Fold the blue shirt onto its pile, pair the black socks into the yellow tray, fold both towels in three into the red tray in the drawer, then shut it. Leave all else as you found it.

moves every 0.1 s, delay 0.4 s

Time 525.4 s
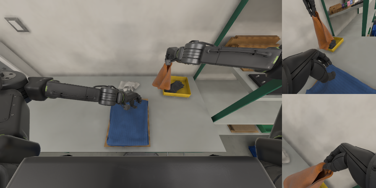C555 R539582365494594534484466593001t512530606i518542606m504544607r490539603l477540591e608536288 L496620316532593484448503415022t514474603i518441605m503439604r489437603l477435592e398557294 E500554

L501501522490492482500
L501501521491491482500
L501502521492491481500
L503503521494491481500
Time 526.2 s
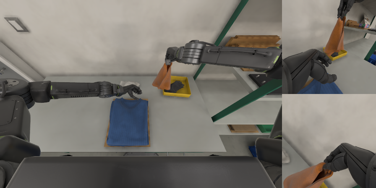C555 R539582365494594534484466593001t512530606i518542606m504544607r490539603l477540591e608536287 L498619332571566474465501406033t512483605i518437605m503438606r489437603l477435592e397563291 E500554

L512510520497490480500
L514510519496489480500
L517510517496489480500
L519509514496489480500
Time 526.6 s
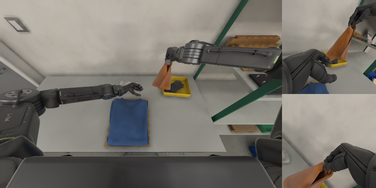C555 R539582365494594534484466593001t512530606i518542606m504544607r490539603l477540591e608536287 L501621340586546479476503403033t512484605i518437605m503438606r489437603l477435592e399574289 E500554

L520508511497490480500
L522506507497491483500
L525504504498493486500
L531502502
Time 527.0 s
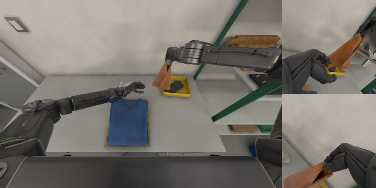C555 R539582365494594534484466593001t512530606i518543606m504544607r490539603l477540591e608536287 L505623347595527487486503401033t512484605i518437605m503438606r489437603l477435592e405588287 E500554

L536500501500497496500
L536499500
L530499499
L518499499
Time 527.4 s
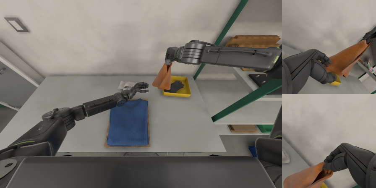C555 R539582365494594534484466593001t512530606i518543606m504544607r490539603l477540591e608536287 L513625351600504497497500400033t512484605i518437605m503438606r489437603l477435592e415600284 E500554

L508499499
L502499499
hold
hold
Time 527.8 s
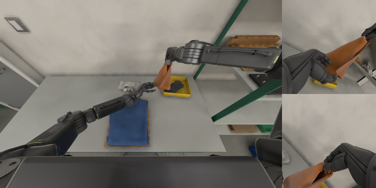C555 R539582365494594534484466593001t512530606i518543606m504544607r490539603l477540591e608536287 L524625352600500500500500400033t512484605i518437605m503438606r489437603l477435592e425606283 E500554

hold
hold
hold
L500499498
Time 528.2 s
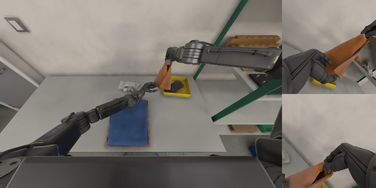C555 R539582365494594534484466593001t512530606i518543606m504544607r490539603l477540591e608536287 L526625352600500500500500400033t512484605i518437605m503438606r489437603l477435592e428607283 E500554

hold
hold
hold
hold
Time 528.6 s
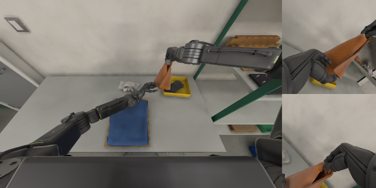C555 R539582365494594534484466593001t512530606i518543606m504544607r490539603l477540591e608536287 L526625352600500500500500400033t512484605i518437605m503438606r489437603l477435592e428607283 E500554

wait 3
L501499499
L503499498
L505498498
L507498497
L508498497
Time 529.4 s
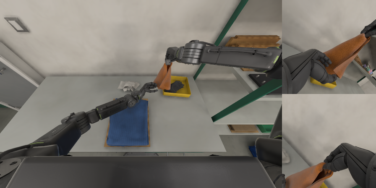C555 R539582365494594534484466593001t512530606i518543606m504544607r490539603l477540591e608536287 L527625352600500500500500400033t512484605i518437605m503438606r489437603l477435592e428607283 E500554

L509498497
L509499498
L509499497
L509499497
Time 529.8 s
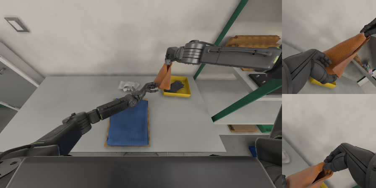C555 R539582365494594534484466593001t512530606i518543606m504544607r490539603l477540591e608536287 L528625352600500500500500400033t512484605i518437605m503438606r489437603l477435592e429608283 E500554

L508498497
L508498497
L508498497
L508499498
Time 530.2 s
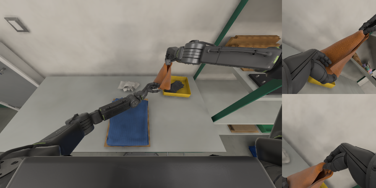C555 R539582365494594534484466593001t512530606i518543606m504544607r490539603l477540591e608536287 L531625351600500500500500400033t512484605i518437605m503438606r489437603l477435592e432609282 E500554

L506499498
hold
hold
hold
